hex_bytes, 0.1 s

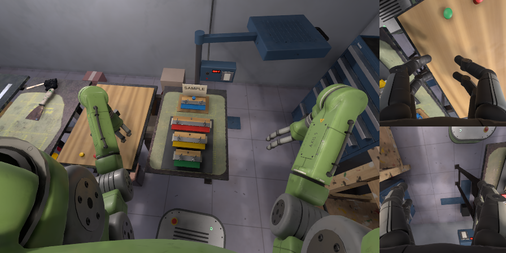R 374 577 273, 0 100 0, -99 0 17, 126, tips 18 -74 147, 18 74 147, -18 74 147, -18 -74 147. L -323 686 384, 1 100 0, -86 1 51, 42, tips 18 29 147, 18 -29 147, -18 -29 146, -18 29 147. Base. Camera 781, 0 85 53, 100 0 0

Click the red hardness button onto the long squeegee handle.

8008047FF8008008000008008008008008008008008008008008008008D68C682B7FF7FF724AAC800800800800800800800800800800800800800800800
